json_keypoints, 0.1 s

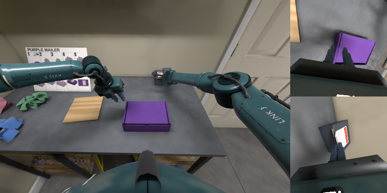R 782 -124 93, 84 1 -54, 54 2 84, 0. L 497 135 147, 23 -25 -94, 1 -97 26, 26. Base. Head 1 43. Camera 111 2 524, 73 1 -68, 2 -100 0
{"right": {"points": [681.7, -125.2, 158.2, 776.8, -124.4, 84.3, 787.9, -124.0, 101.4]}, "left": {"points": [469.6, 164.2, 260.1, 497.5, 112.2, 153.1, 496.8, 156.9, 141.2]}, "base": [0.0, 0.0, 0.000], "head": [0.017, 0.750]}

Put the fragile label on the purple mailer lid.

{"right": {"points": [679.6, -125.1, 151.8, 773.8, -124.1, 76.7, 784.9, -123.6, 93.3]}, "left": {"points": [470.3, 163.9, 259.5, 498.1, 112.0, 152.4, 497.4, 156.8, 140.5]}, "base": [-0.1, 0.0, 0.000], "head": [0.015, 0.747]}
